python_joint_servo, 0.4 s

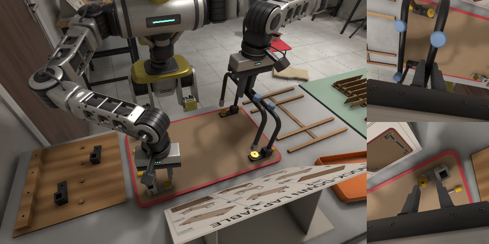R joints 79 25 -85 79 79 -87 63, 518 -114 69, 3 0 -100, -17 -99 0, 34. L joints 108 47 -96 113 -76 92 -112, 396 175 217, 0 0 -100, 6 -100 0, 13. Torso joints 371. Base. Camera 813 -124 591, -67 17 -72, 27 96 -2
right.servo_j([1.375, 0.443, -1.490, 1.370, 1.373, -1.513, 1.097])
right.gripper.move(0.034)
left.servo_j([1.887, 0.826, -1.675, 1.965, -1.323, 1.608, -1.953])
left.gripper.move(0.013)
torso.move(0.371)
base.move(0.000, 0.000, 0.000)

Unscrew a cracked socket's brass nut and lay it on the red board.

right.servo_j([1.373, 0.386, -1.488, 1.286, 1.394, -1.529, 1.231])
left.servo_j([1.886, 0.827, -1.675, 1.964, -1.324, 1.607, -1.954])
left.gripper.move(0.000)
